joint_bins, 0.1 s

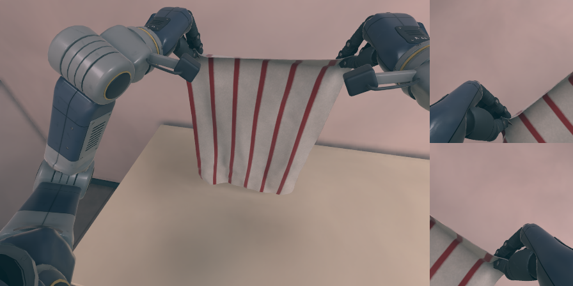R joints 40 83 -42 116 34 -79 42, 543 -145 1339, 75 13 -64, 63 11 77, 0, tips 15 45 124, 23 51 126, 6 52 126, -12 47 122, -28 49 109. L joints 35 76 -35 116 31 -82 33, 544 152 1336, 75 -14 -64, -63 11 -77, 0, tips 13 -43 123, 22 -50 126, 2 -52 128, -13 -47 121, -28 -49 109. Torso joints 606. Base. Head 12 42. Camera 116 17 1474, 73 16 -67, 21 -98 0

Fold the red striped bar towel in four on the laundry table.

128 128 128 128 128 128 128 0 128 128 128 128 128 128 128 128 128 128 128 128 128 128 128 128 128 128 128 128 128 128 0 128 128 128 128 128 128 128 128 128 128 128 128 128 128 128 128 128 128 128 128 128
